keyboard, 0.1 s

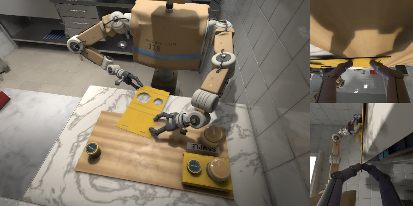R -78 652 643, 79 0 -62, 0 100 0, 0, tips 0 -6 145, 0 7 146. L -3 637 377, -72 63 28, -36 0 -93, 40, tips 0 28 146, 0 -28 146. Base. Camera 662, 0 78 62, 100 0 0

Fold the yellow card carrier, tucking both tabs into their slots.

R> r4 s1 i3 q1 l1 L> x1
